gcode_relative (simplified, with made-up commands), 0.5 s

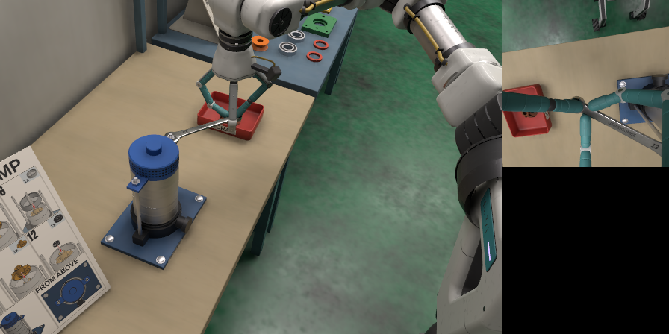R 507 -282 942, -5 -5 -100, 67 74 -7, 11, tips 0 -10 165, 10 6 167, -11 7 167. Base. Camera 328 430 1573, 12 -69 -71, -95 -29 12

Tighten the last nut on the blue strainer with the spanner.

G91 G1 X-13.5 Y14.4 Z0.0 A0.0 B-0.2 C-8.5 S0.0
M100 (thumb) 0.0 3.2 -1.2
M100 (index) -2.2 -1.5 -2.0
M100 (middle) 3.7 -1.4 -2.1
